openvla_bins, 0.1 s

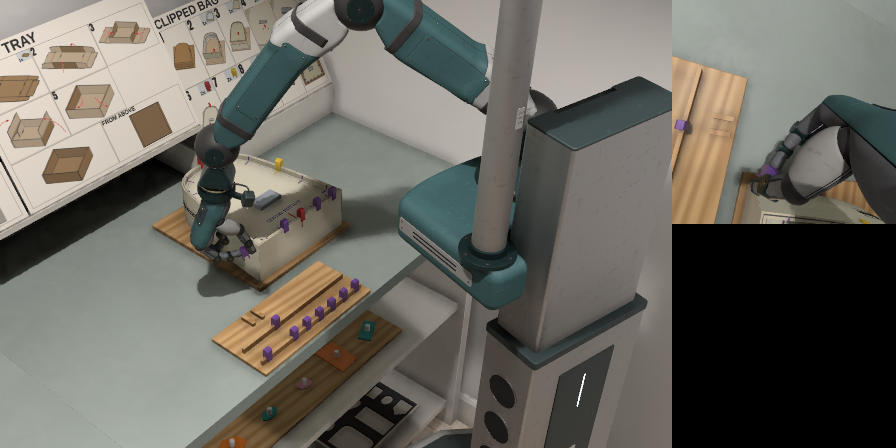R -184 58 1698, 48 55 68, -80 59 10, 7, tips 21 17 125, 20 39 113, 6 40 63. Base. Camera 1979, 1 -80 -60

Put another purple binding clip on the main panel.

128 118 134 130 109 114 0 128 128 128 128 128 128 128 128 128 128 128 128
